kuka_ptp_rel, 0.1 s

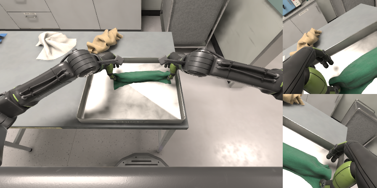R joints 67 47 -81 118 32 -69 81, 500 -121 860, 11 17 -98, 99 -1 11, 51, tips 15 14 124, 23 79 125, 6 79 125, -10 40 66, -22 39 60. L joints 48 42 -57 117 29 -76 66, 501 119 859, 11 -18 -98, -99 1 -11, 51, tips 15 -14 124, 24 -79 125, 6 -79 125, -10 -40 66, -21 -39 59. Torso joints 373. Base. Head 0 58. Camera 91 0 1327, 53 0 -85, 0 -100 0

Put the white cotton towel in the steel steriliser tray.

R: PTP_REL {A1 1.37, A2 0.19, A3 0.81, A4 0.33, A5 3.04, A6 -1.24, A7 -1.29}
R: GRIP(50.2)
L: PTP_REL {A1 1.40, A2 0.33, A3 0.87, A4 0.23, A5 3.04, A6 -1.82, A7 -0.98}
L: GRIP(50.8)
